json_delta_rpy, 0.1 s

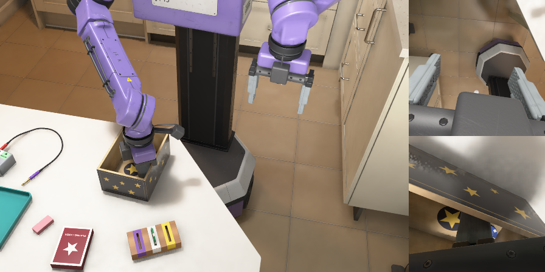R 587 56 25, 0 0 -100, 79 62 0, 0. L 483 334 252, 0 0 -100, 0 -100 0, 94. Camera 1180 387 828, -67 -20 -71, -30 95 2

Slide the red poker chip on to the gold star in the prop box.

{"right": {"position": {"x": -0.7, "y": -2.5, "z": -0.8}}}
